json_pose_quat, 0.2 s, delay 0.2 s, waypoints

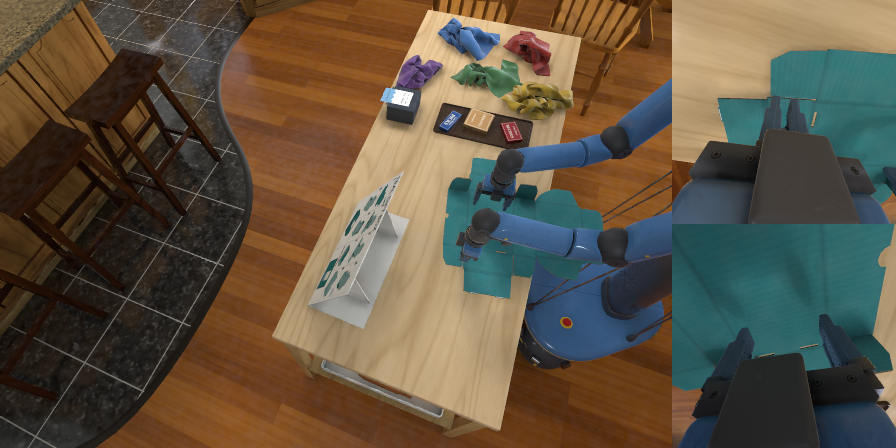R 511 -41 48, 1 1 -100, 100 -6 1, 88. L 578 173 46, 6 0 -100, -10 -99 0, 12. Base. Camera 769 807 1296, 17 -47 -87, -97 -22 -7
{"right": {"position": [0.511, -0.041, 0.048], "rotation": [0.001, 0.727, 0.686, 0.007], "gripper": 0.088}, "left": {"position": [0.578, 0.173, 0.046], "rotation": [0.000, 0.998, -0.050, 0.028], "gripper": 0.012}, "base": [0.000, 0.000, 0.000]}

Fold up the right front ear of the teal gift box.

{"right": {"position": [0.503, -0.037, 0.008], "rotation": [0.001, 0.703, 0.711, 0.000], "gripper": 0.090}, "left": {"position": [0.597, 0.205, 0.016], "rotation": [-0.001, 1.000, 0.006, 0.030], "gripper": 0.000}}
